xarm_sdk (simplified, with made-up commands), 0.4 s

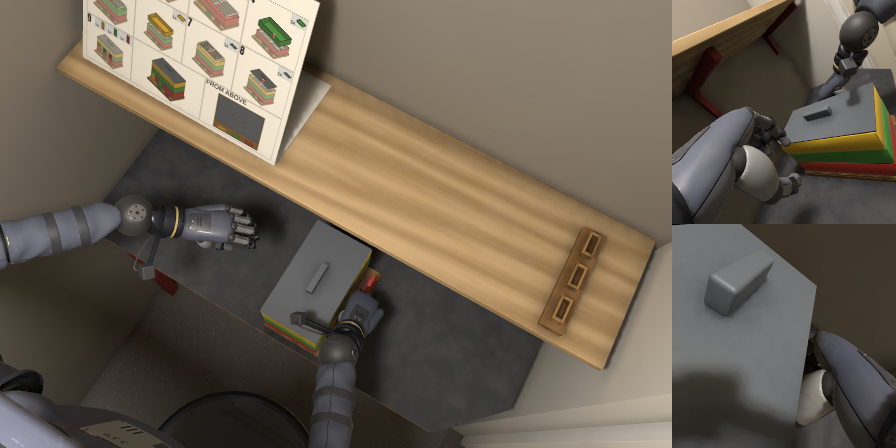R 506 -86 792, 10 6 -99, 99 -1 10, 26, tips 14 18 124, 15 76 126, 6 44 74, -9 40 66, -21 39 60. L 470 170 954, 22 -34 -91, -49 77 -41, 37, tips 15 -21 124, 21 -73 125, 4 -73 125, -13 -73 122, -28 -75 109. Base. Camera 226 -166 2115, 31 16 -94, 51 -86 3
right.set_servo_cartesian([506.2, -85.9, 792.0, 174.2, -3.6, 90.1])
right.set_gripper_position(233)
right.move_thumb(14.4, 18.3, 124.2)
right.move_index(15.0, 75.6, 126.0)
right.move_middle(6.4, 43.7, 74.3)
right.move_ring(-9.5, 40.0, 65.8)
right.move_little(-21.1, 39.2, 59.6)
left.set_servo_cartesian([470.3, 169.5, 953.9, -156.1, 0.0, -147.8])
left.set_gripper_position(328)
left.move_thumb(14.6, -20.6, 123.7)
left.move_index(21.0, -72.6, 125.1)
left.move_middle(4.0, -72.7, 124.9)
left.move_ring(-12.7, -73.3, 121.6)
left.move_little(-27.8, -75.0, 109.1)
base.move(0.0, 0.0, 0.0)

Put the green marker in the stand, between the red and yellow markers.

right.set_servo_cartesian([506.5, -87.6, 809.7, 174.2, -3.6, 90.1])
right.set_gripper_position(232)
right.move_thumb(14.5, 18.3, 124.2)
right.move_index(15.0, 75.5, 125.9)
right.move_middle(6.4, 43.9, 73.8)
right.move_little(-21.0, 39.5, 59.3)
left.set_servo_cartesian([470.3, 169.3, 953.9, -156.1, 0.0, -147.8])
left.move_thumb(14.7, -20.6, 123.7)
left.move_index(20.9, -72.6, 125.1)
left.move_middle(4.1, -72.7, 124.8)
left.move_ring(-12.6, -73.0, 121.5)
left.move_little(-27.8, -75.1, 109.1)
base.move(-0.1, 0.0, 0.0)
